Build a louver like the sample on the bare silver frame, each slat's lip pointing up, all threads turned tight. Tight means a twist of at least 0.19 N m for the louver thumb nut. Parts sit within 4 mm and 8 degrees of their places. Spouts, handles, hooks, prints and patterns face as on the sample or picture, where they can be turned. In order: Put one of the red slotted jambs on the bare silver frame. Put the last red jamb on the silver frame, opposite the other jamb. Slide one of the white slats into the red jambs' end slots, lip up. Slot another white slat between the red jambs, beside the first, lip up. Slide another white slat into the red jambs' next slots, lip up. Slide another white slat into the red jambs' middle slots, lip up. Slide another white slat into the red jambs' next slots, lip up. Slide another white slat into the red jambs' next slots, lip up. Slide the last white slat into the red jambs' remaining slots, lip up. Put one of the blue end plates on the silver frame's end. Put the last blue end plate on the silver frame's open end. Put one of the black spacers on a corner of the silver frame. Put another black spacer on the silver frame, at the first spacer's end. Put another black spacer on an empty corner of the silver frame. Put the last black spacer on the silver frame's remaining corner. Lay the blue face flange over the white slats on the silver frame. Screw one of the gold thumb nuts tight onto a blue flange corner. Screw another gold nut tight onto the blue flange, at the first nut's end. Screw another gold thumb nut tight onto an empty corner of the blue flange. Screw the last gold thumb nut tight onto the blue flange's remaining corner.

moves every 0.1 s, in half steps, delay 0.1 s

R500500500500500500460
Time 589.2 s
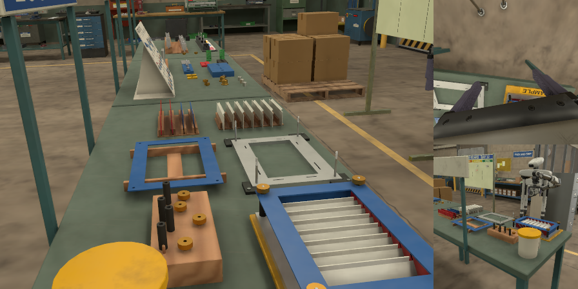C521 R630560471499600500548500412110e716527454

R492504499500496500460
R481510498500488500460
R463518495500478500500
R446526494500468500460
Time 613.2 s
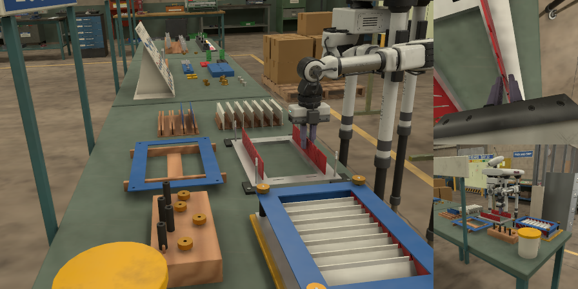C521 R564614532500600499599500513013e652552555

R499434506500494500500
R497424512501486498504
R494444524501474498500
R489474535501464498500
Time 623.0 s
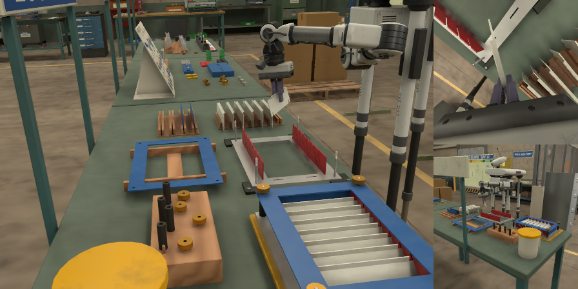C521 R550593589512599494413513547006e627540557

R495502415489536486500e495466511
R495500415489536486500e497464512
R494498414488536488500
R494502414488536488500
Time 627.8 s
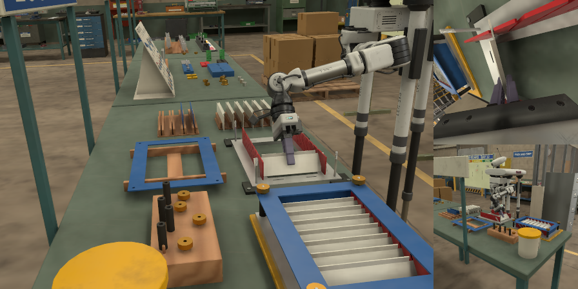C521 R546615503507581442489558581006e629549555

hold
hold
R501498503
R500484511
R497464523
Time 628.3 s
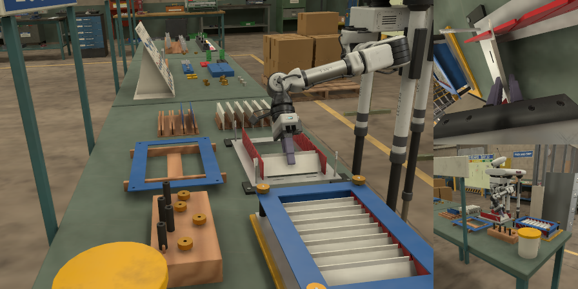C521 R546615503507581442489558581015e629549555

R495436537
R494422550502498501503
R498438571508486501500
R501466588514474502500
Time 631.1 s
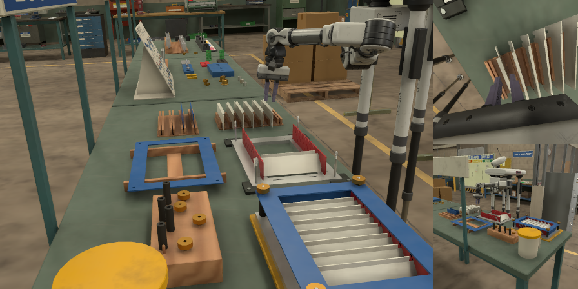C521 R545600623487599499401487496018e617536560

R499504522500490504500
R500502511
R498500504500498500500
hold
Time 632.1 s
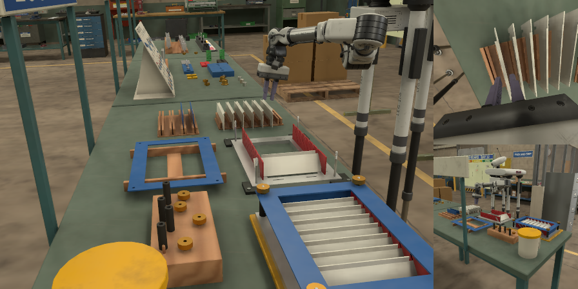C521 R545602629483598498402483487018e613534561

R491552500
R491548500
R494536499
R496520498
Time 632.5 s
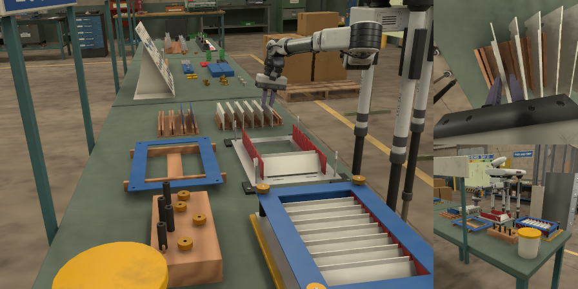C521 R543612629483599498402483487018e609539561

hold
hold
R500500500500502500482
hold
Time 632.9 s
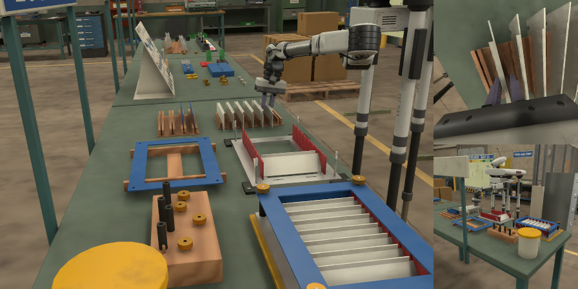C521 R543615629483598498402483487018e609540561

R500500500500500500500
hold
hold
hold
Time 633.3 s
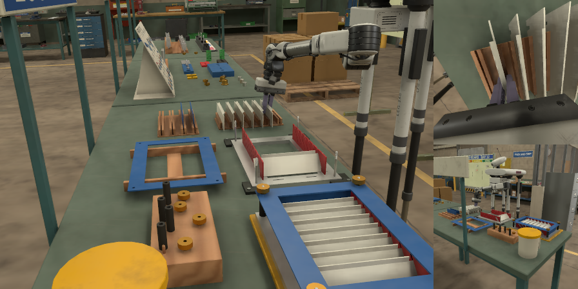C521 R543615629483598498402483487006e609540561

R500496500
R500480500
R500458500
R500430500
R500410496500502500500
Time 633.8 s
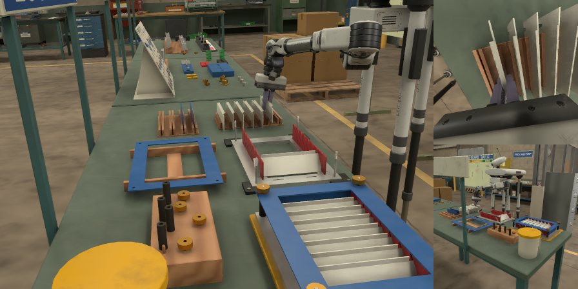C521 R543609629483598498402483487006e610538561

R501412478500510496500
R501430457500520489500
R502462440500530485500
R503488432499534482500e520530485
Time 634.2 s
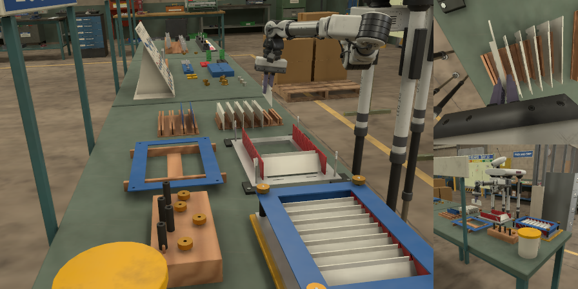C521 R543593623487599499401487497006e616533561

R503502427499534482500e515530487
R503504427497534481500e511522490
R502502425496536483500
R502502425495536482500
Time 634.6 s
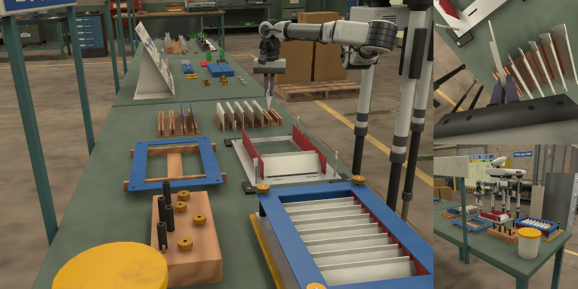C521 R544593609500600500402500521006e619538559

R502502425494536484500
R502502425492536483500
R503502423492534483500
R502502425489534484500
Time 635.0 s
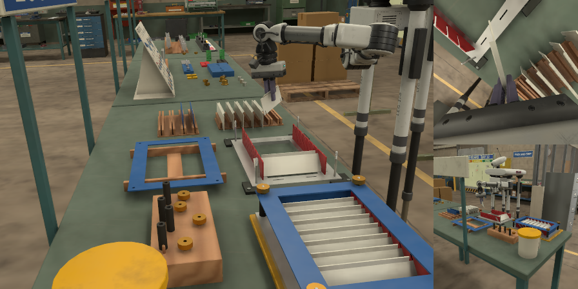C521 R544593593511599495411512544006e620540558

R500502424489536486500
R500500424489536486500
R501500422489536486500
R501502422488536488500e504468511
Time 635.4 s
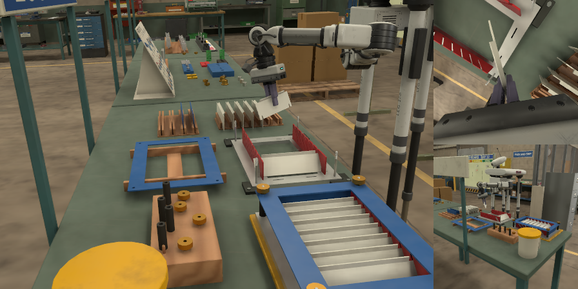C521 R544593578518597484426524563006e620539558

R499502421486536487500e506464511
R499498421485534489500
R499500421485534489500
R497502420484536491500
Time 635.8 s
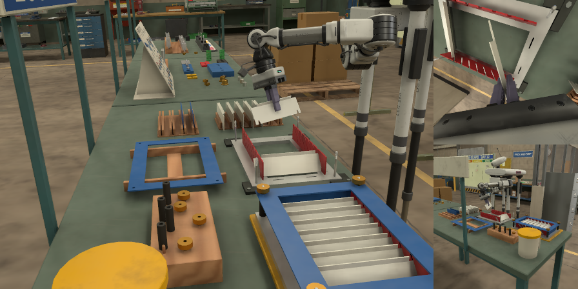C521 R544594562521593470446537576006e620534560

R497500420483536493500
R497498422483536493500e518508495
R497500422483536495500e520512494
R494502423485534495500e522510494
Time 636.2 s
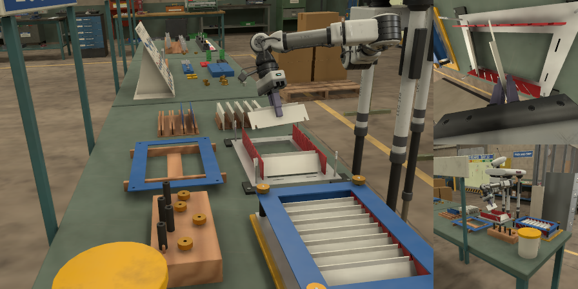C521 R544594545517588455469548582006e623534560

R497508422485532495500
R498514425486530498500
R499524441489520500500
R501528463
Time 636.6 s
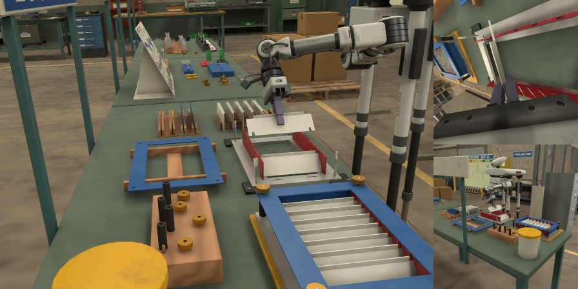C521 R543596530508582443488557581006e628536558

R501522483
R501512494
hold
hold
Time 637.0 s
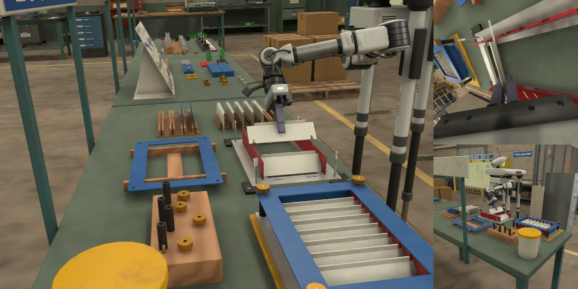C521 R543600526507581442489558581006e629538558

hold
R501508494
R504514486
R503518484
R503516484
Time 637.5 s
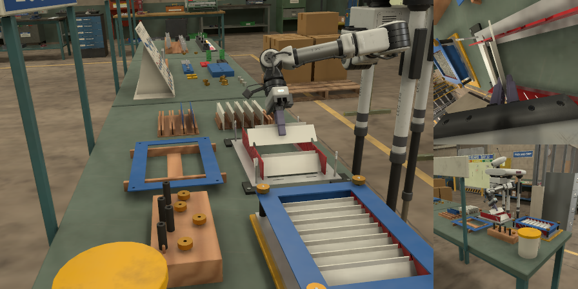C521 R543601525507581442489558581006e629539557

R503516484
R503516484
R502518481
R502520481
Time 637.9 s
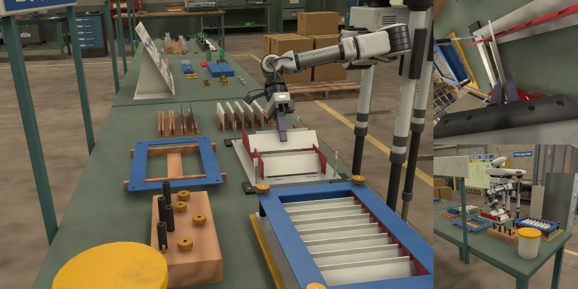C521 R544605521507581442489558581006e629541557

R502522479
R503524477
R504528471
R504532467
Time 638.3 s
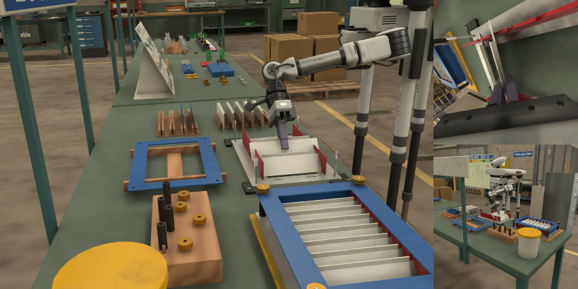C521 R544610517507581442489558581006e629544556

R503528473
R502518481
R501508492
R502504496
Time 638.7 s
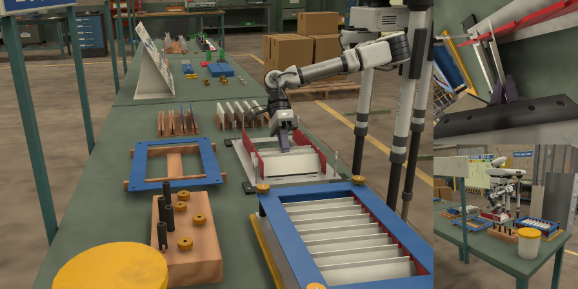C521 R545615512507581442489558581006e629547555

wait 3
R500500500500500500510
R500500500500500500509
hold
hold
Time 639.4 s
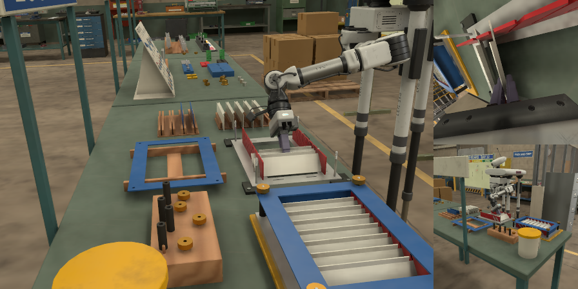C521 R545615511507581442489558580013e629547555

R499498502
R497484512
R497466523
R495438537
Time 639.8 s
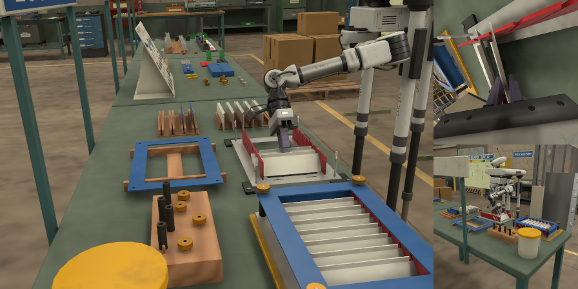C521 R545613513507581442489558581015e629547555

R494420550502496501503
R497434566506486501500
R498464580513474501500
R497490588516466503500
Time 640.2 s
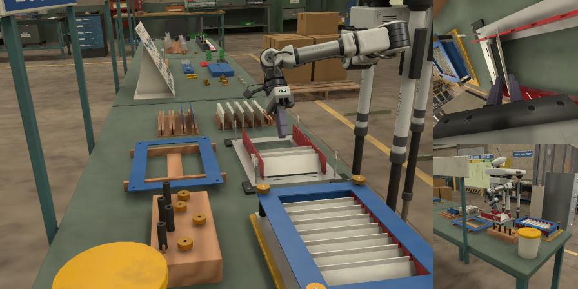C521 R544600524510583445484556581015e629539557

R496500590517464505500
R499502589519464506500
R499502589518464508500
R497502588517462507500
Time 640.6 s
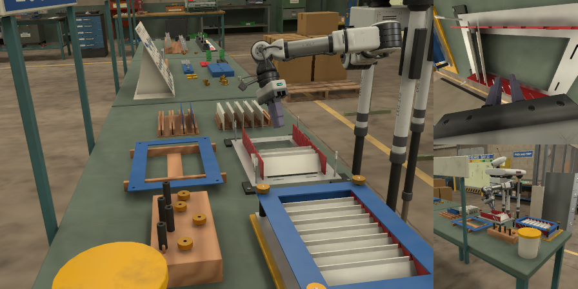C521 R543599542518590459462544581018e623539558

R495504587516464509500e479518498
R495502587516464509500e485508500
R497502588515464511500e491488505
R495500587514464513500e492480508
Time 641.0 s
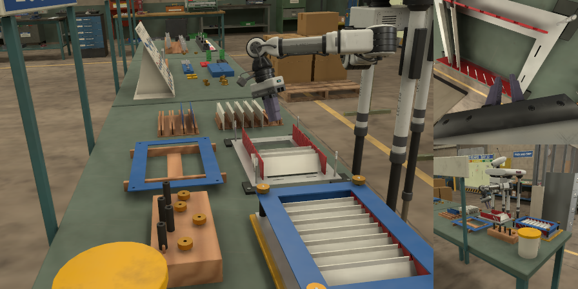C521 R543600560521594474439533572018e620541558

R493502586514464513500
R493502586511464514500
R493502586511464514500
R493500586511464516500
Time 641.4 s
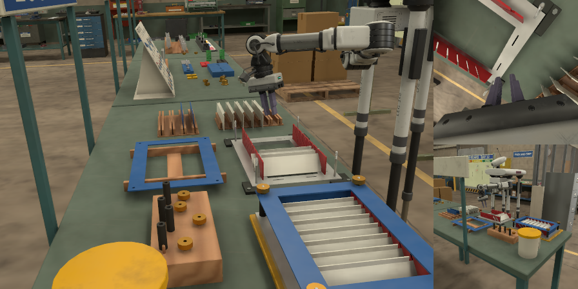C521 R541600578516598487421521557018e619539559

R493500586511464516500
R491500586508464517500e493520495
R489502585508462517500e489524495
R489502585505462518500
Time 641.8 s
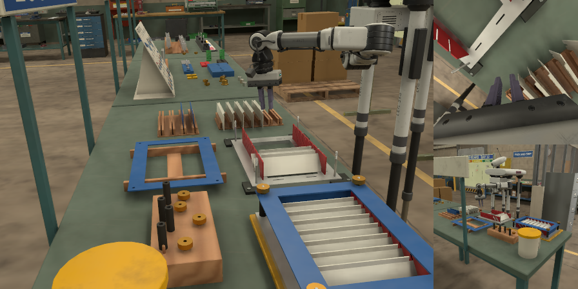C521 R540600596507600497407508536018e618540558

R490500583505464518500
R490498583503464519500
R491500581503464519500
R492502579501466518500
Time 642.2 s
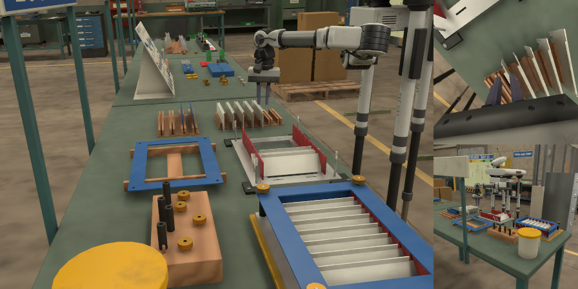C521 R538600612495600500401495511018e615540559

R492502575502468516500
R494504559501474513500
R496506540500480509500
R498504521500490504500
